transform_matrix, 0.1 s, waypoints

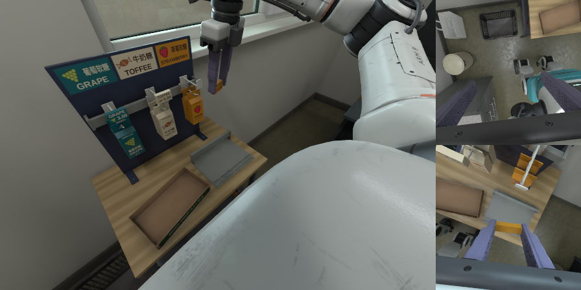R 478 -386 380, 13 3 -99, 24 -97 0, 48. L 257 270 626, 0 0 -100, 0 -100 0, 128. Base. Head -44 47. Camera 128 -55 620, 50 -47 -73, -69 -72 0
right matrix: 0.962 0.242 0.127 0.478 0.240 -0.970 0.031 -0.386 0.131 0.001 -0.991 0.380; gripper: 0.048
left matrix: 1.000 0.001 0.001 0.257 0.001 -1.000 0.000 0.270 0.001 0.000 -1.000 0.626; gripper: 0.128
base: 0.000 0.000 0.000
head: -0.760 0.816

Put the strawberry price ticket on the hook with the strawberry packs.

right matrix: 0.990 0.009 0.138 0.516 0.008 -1.000 0.006 -0.380 0.138 -0.005 -0.990 0.401; gripper: 0.046
left matrix: 1.000 0.001 0.001 0.258 0.001 -1.000 -0.001 0.270 0.001 0.001 -1.000 0.626
head: -0.760 0.809
